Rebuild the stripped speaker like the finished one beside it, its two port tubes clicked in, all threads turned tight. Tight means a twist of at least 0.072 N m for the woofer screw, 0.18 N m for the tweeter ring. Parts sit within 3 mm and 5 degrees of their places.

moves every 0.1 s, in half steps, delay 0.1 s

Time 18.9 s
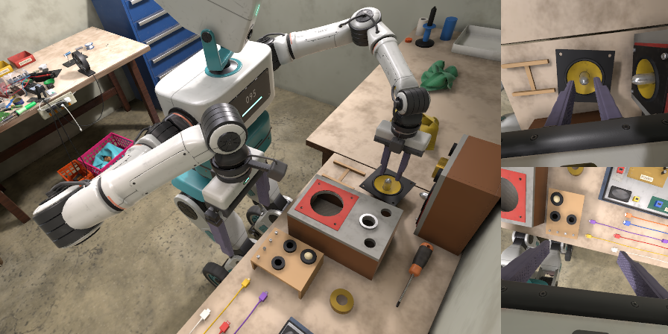C546 R480642342500600500445500417128e411599325 L583690410499600500579500439035e572606482

L498502501
L498510501
L500520500
L499532498
L498540499
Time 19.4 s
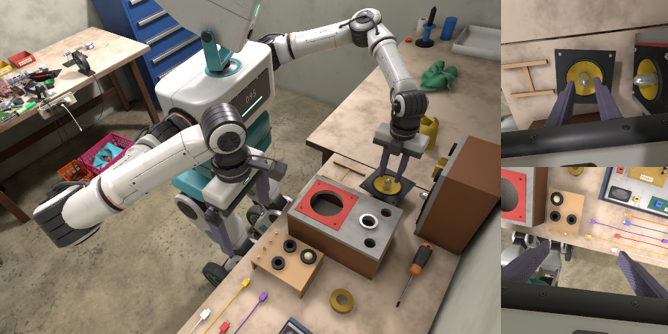C546 R480642342500600500445500417128e411599325 L583693410500600500579500439035e572607482

L498536501
L500524500
L500512500
hold
L500500500
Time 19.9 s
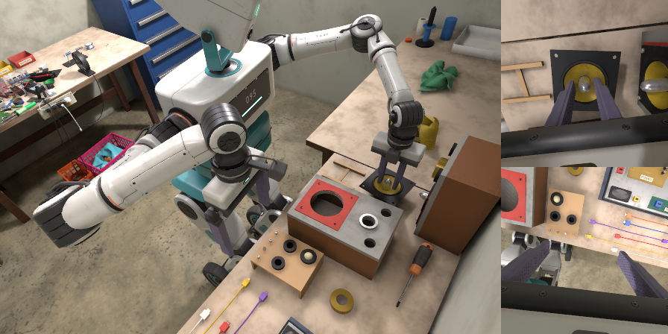C546 R480642342500600500445500417128e411599325 L583700410500600500579500439035e572610481

L500500500500500500475
hold
hold
hold
hold
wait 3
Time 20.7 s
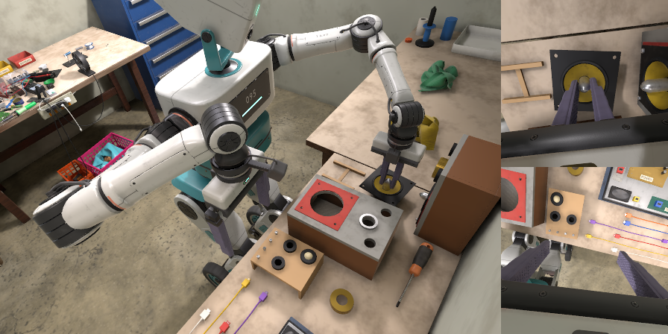C546 R480642342500600500445500417128e411599325 L583700410500600500579500439021e572611481

L500484500
L498464499
L494430493499496498500
L485402491500494500500
L468390481500492500500e482444496
L450396474500492500500e478442485
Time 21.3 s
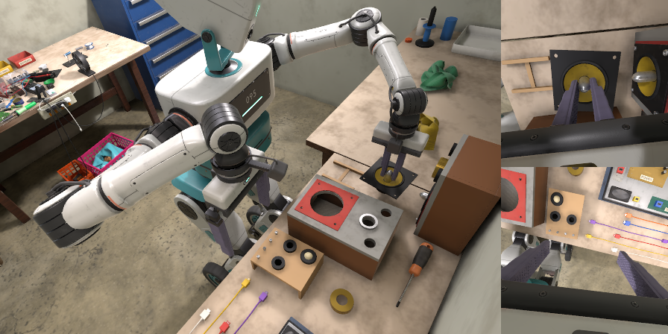C546 R480642342500600500445500417128e411599325 L581686409500600500580500440021e571604482

L429412465500492500500e474450474
L415428458500492500500e472458464
L404448451500492500500e469464454
L399464448500492500500e467470447
L395480447500492500500e464478441
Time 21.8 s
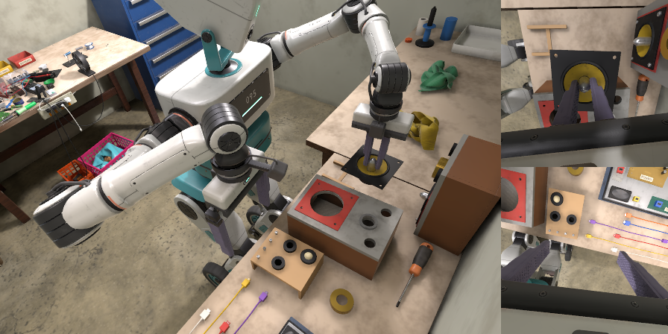C546 R480642342500600500445500417128e411599325 L561665399500600500585500447021e564591473

L395490447498490501500e461484438
L402502451498492501500e462490442
L418512457498494501500e465498447
L447520473e478504464
L476524488501498502500e493510481
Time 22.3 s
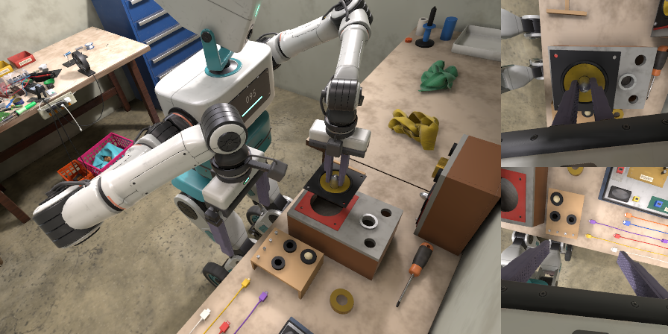C546 R480642342500600500445500417128e411599325 L534664385501600500589500454021e553588457

L495514497e500506494
hold
hold
hold
L501504502
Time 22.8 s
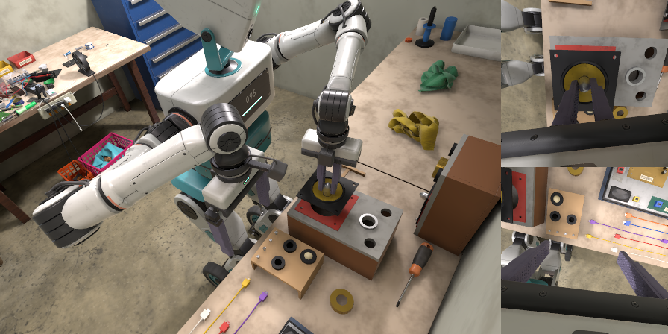C546 R480642342500600500445500417128e411599325 L531667383500600500589500455021e552589454

L500512500
L500520500
L500526500
L500534500
L500540500
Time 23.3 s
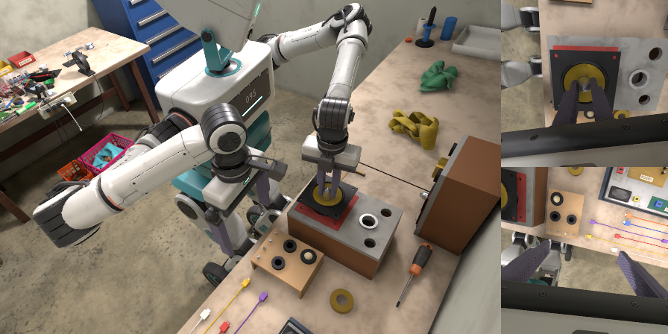C546 R480642342500600500445500417128e411599325 L531673383500600500589500455021e553591454

L501536502
L501528502
L500514500
hold
hold
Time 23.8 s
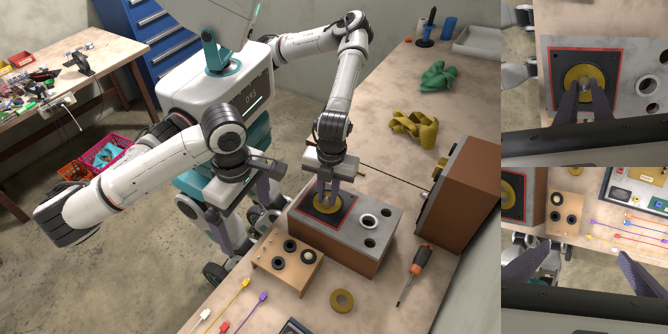C546 R480642342500600500445500417128e411599325 L531681384500600500589500455021e554595452

L500502500500500500510
hold
hold
hold
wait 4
R504486507500498500500 L500482500
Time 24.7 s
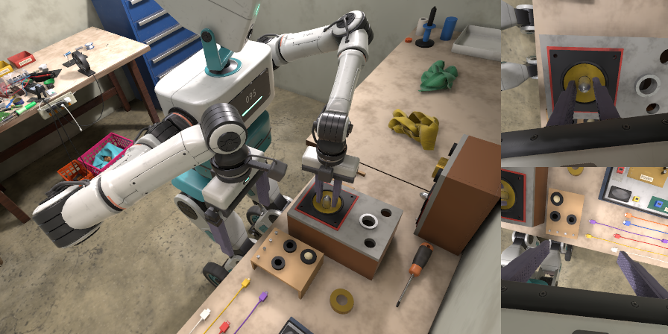C546 R480642342500600500445500417128e411599325 L531681383500600500589500455031e554595452

R509474520500494500460 L500462500
R524484554500488500460 L502430506
R536506583500482500460 L507406517
R541540593500480500500e555468506 L516398539e501448551
R539574585500480500500e555480504 L527404563
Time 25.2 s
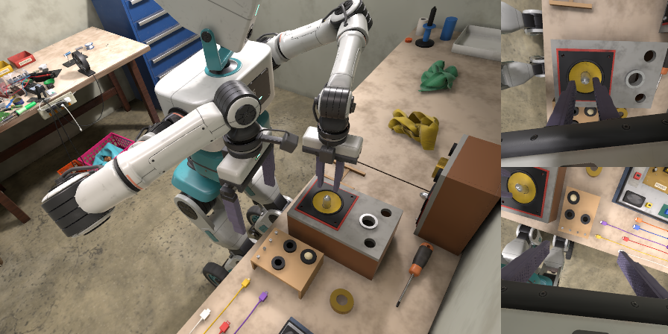C546 R487641356500600499454499411118e419593326 L532664386500600500589500455031e554589456

R530600567502478499460e550502495 L535420584
R523614548502478499460e546520488 L540438597
R515622533501478498460e542530487 L543454607
R510626522501478498471e538536486 L546466612
R505620513502480499500e535542485 L547474614
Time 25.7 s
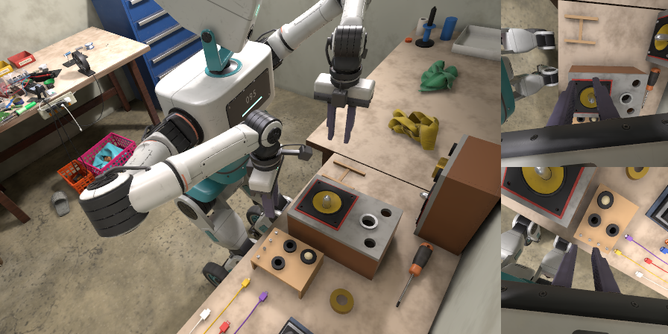C546 R493670370499600499473499404019e434594325 L542645412500600499589500455031e559580482

R504610507502482499500e534544487 L547482614
R501582504501486498500e523534492 L547488616
R501548502499492498500 L548492618
R500522500499496498500 L548496618
R500506500 L549500615
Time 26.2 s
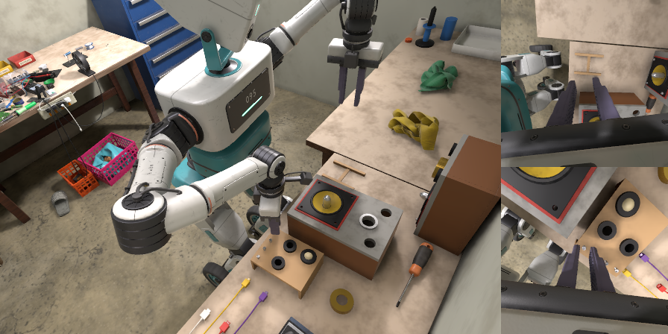C546 R494693372500600500486500401018e442603322 L555641444500600499589500455031e562585515

L546502610e479550594
L541504601e476548581
L530506575e483540554
L520508546e490524532
L509506520
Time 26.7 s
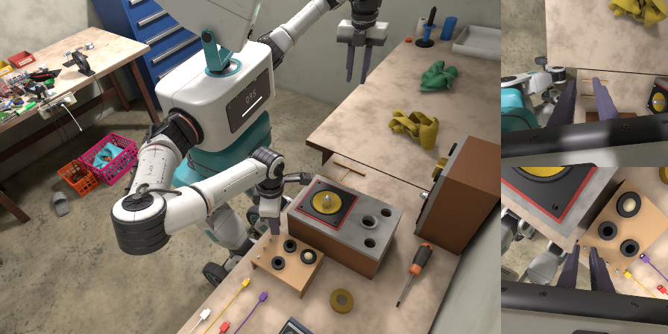C546 R494693372500600500486500401018e442604322 L566642469500600499589500455031e557599539

L503502505
hold
hold
R500510500
R501520502
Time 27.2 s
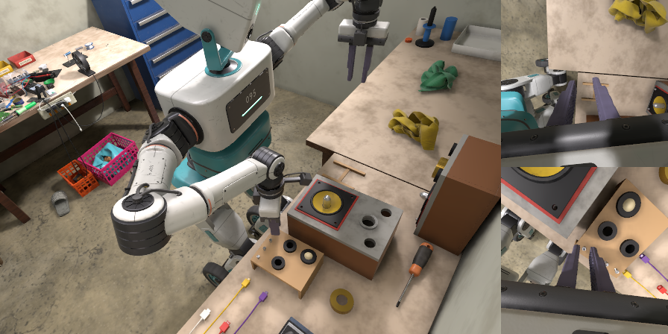C546 R494693372500600500486500401018e442604322 L566642471500600500589500455031e556600540

R501524502
R500520500
R499512498
hold
R500500500
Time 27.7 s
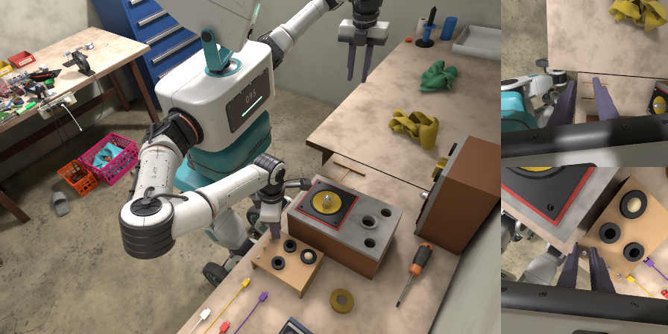C546 R494698372500600500486500401018e444606322 L567642471500600500589500455031e556600540

R501500502500500500482
hold
R500500500
hold
hold
hold
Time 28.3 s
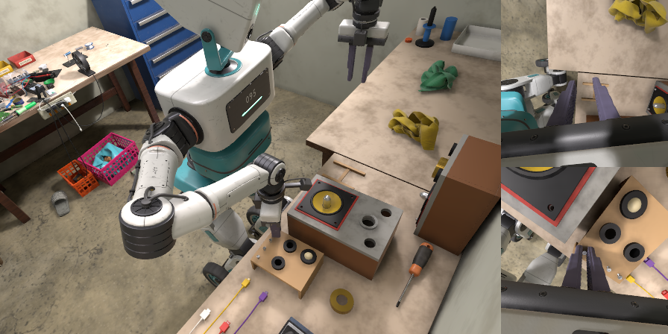C546 R494698372500600500486500401008e444606322 L567642471500600500589500455031e556600540

hold
hold
R500484500
R502462499500498500500
R512432497500490500500
R526410495500480500500e493458512
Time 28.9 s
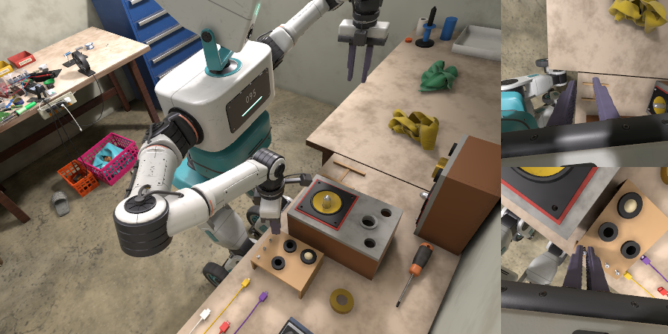C546 R494692372500600500488500401008e442604322 L566642471500600500589500455031e556600540

R554408492501476502500e520456520
R582420489501474502500e547466523
R606446485500474500500e569480525
R617474482499476498500e581494526 L500500500
R613498483499478498500e581508526
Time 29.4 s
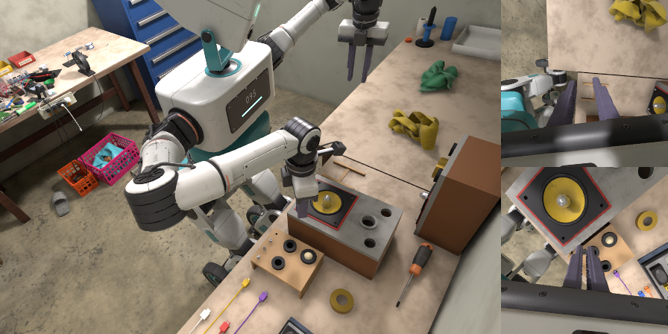C546 R515672369499600501511501401008e450595327 L566642471500600500589500455031e556600540

R599514484499480498500e573516526
R563526490498484499500
R529530492
R509522496499496496500
hold
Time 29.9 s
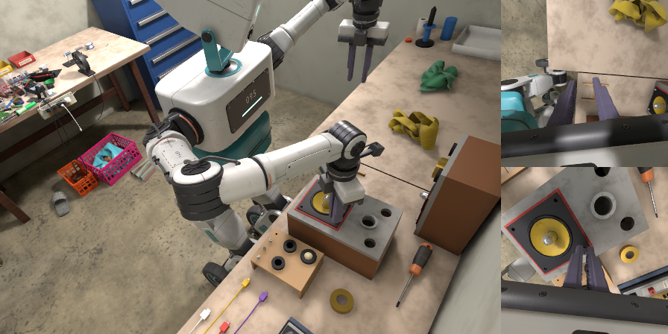C546 R533676366500600500525500403008e467599332 L566642471500600500589500455031e556600540

R500502500500500500500
hold
hold
R500502500
R501504502
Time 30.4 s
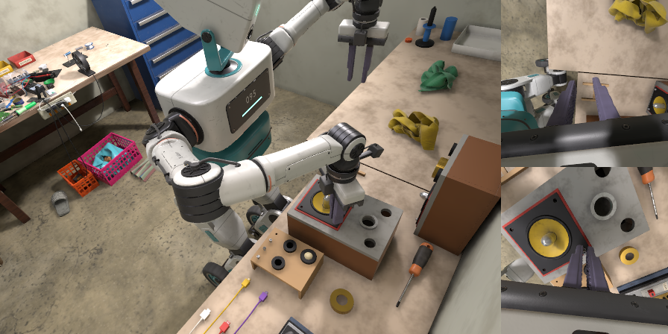C546 R533677366500600500526500403008e467599332 L566642471500600500589500455031e556600540

R501508502
R500510500
R500512500
R500512500
R500512500
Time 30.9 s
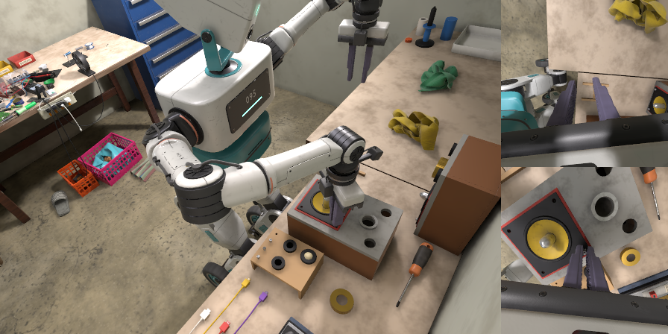C546 R534679366500600500526500403008e467600332 L566642471500600500589500455031e556600540

R500510500
R500510500
R500510500
R500500500
hold
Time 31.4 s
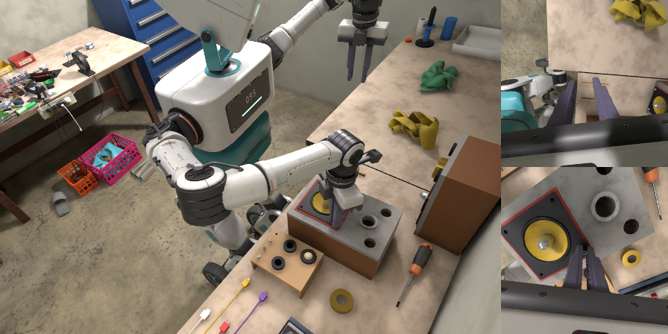C546 R534681366500600500526500403008e468601332 L566642471500600500589500455031e556600540

hold
hold
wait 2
R500500500500550500500
R500500500500600500500
R500500500500616500500e500480508
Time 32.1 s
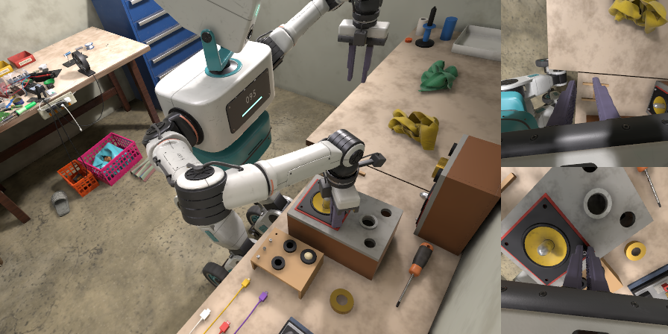C546 R534681366500600500499500400008e468601332 L566642471500600500589500455031e556600540

R500502500500616500500
R501502502500616500500
R501502502500616500500e501478510
R501502502500616500500
R501502502500618500500e502476514
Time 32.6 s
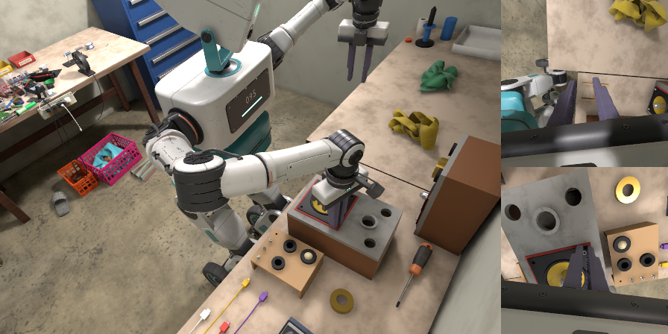C546 R533681366500600500410500457008e468596334 L566642471500600500589500455031e556600540

R501502502500618500500
R501502502500616500500
R501502502500616500500e502474516
R502502501500616500500
R502500501500616500500
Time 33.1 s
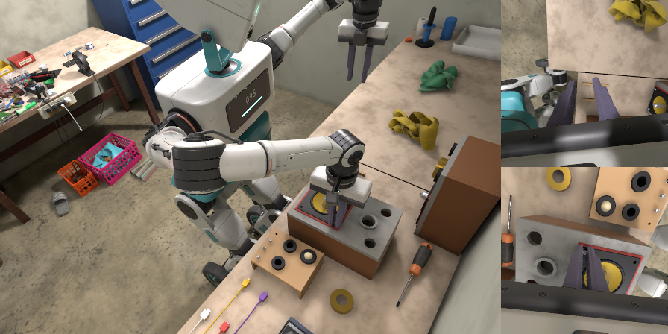C546 R533681366499600500422500563008e468589338 L566642471500600500589500455031e556600540

R502500501499616498500e500490508
R502500501499618498500e498498501
R502500501499618498500e500498500
R502500501499616498500e499502498
R502500501499616498500
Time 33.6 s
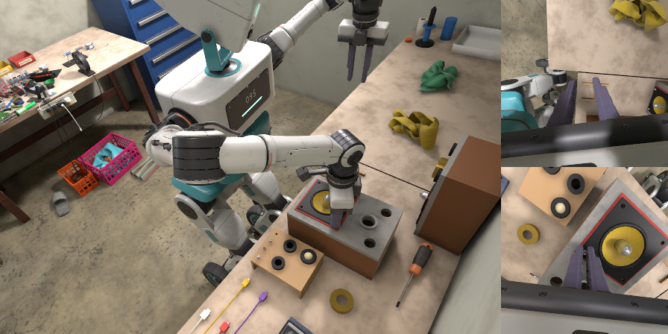C546 R533681366500600500523500597008e469586340 L566642471500600500589500455031e556600540

R502500499500616500500e500502500
R502500499500616500500e501504498
R502500499500616500500e499502498
R502500499500618500500e501496502
R502500499500618500500e501498502
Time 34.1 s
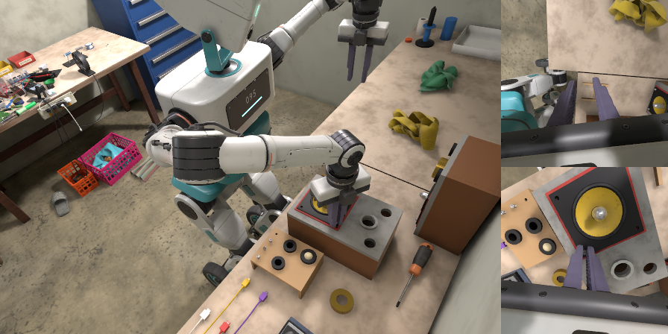C546 R533681366500600501598500522008e468586340 L566642471500600500589500455031e556600540

R502500499498616501510
R502500499498616501507
R502500499500602500500
R500500500500518500500
R498500499500428500500
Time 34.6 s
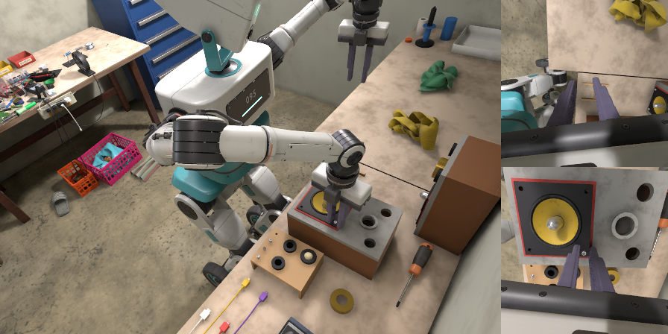C546 R534681366500600500573500431018e469582344 L567642471500600500589500455031e556601540

R498502501500390500500
R500500500500384500500
R500500500500382500500
R500500500500382500500
R500500500500384500500
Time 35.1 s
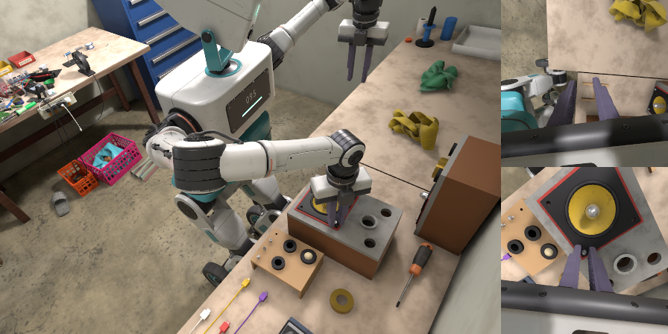C546 R533681366500600500596500529015e468589338 L566642471500600500589500455031e556601540

R500500500500384500500e499518488
R500500500500384500500
R500502500500384500500
R500502500500384500500
R500500500502382499500e497518490
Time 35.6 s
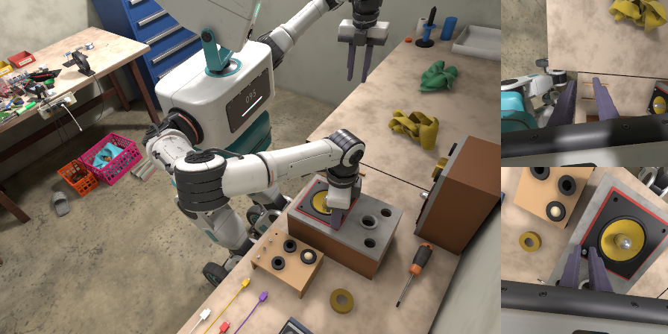C546 R534681366500600500516500599015e468596334 L566642471500600500589500455031e556600540

R500500500502382499500
R500500500500384500500
R500500500500384500500
R502500499500384500500e501514496
R500500500500384500500
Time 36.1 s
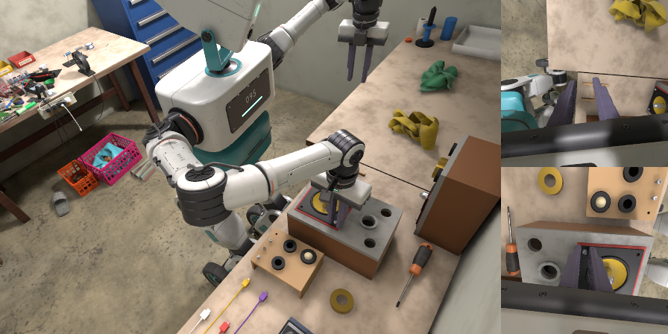C546 R534681366500600500418500557015e468601332 L566642471500600500589500455031e556600540

R500500500500382500500
R498500501500382500500
R500500500500384500500e501510498
R500500500500384500500
R500500500500384500500
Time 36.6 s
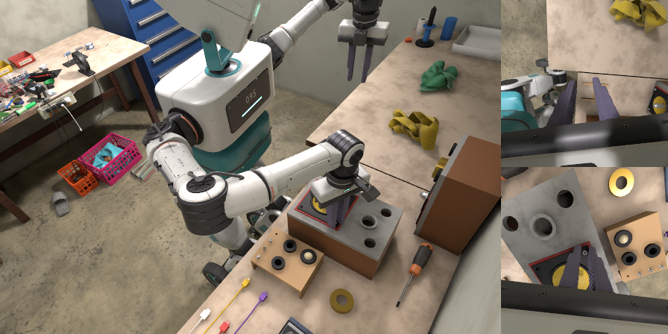C546 R534681366500600500413500451015e468605330 L566642471500600500589500455031e556600540

R500500500500384500500
R500500500500382500500e502508499
R500500500500382500500
R500500500500392500485
R500502500500434500500
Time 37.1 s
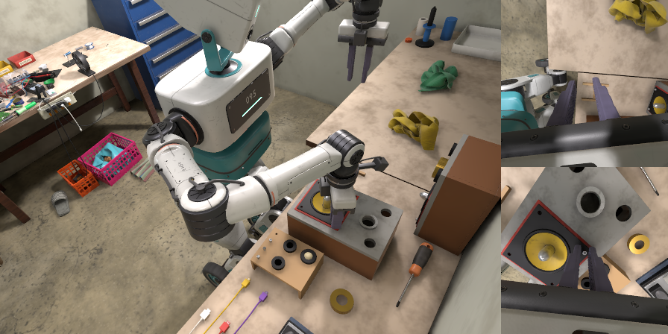C546 R534681366500600501506500400015e468609329 L566642471500600500589500455031e556601540

R500500500498478501500
R500500500
hold
hold
hold
hold
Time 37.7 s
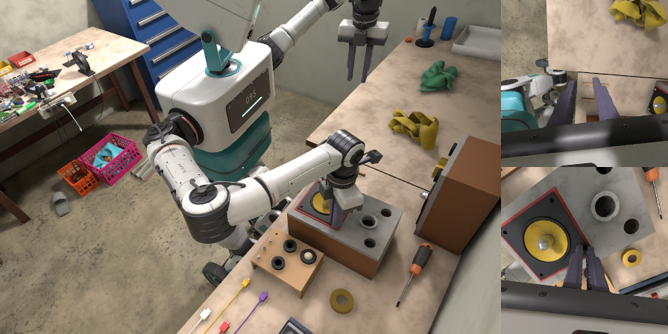C546 R534681366500600500525500403008e468610329 L566642471500600500589500455031e556601540

R500500500500548500500
R500500500500598500500e499486502
R500500500500616500500
R500500500500618500500
R500500500499616498500e499486502
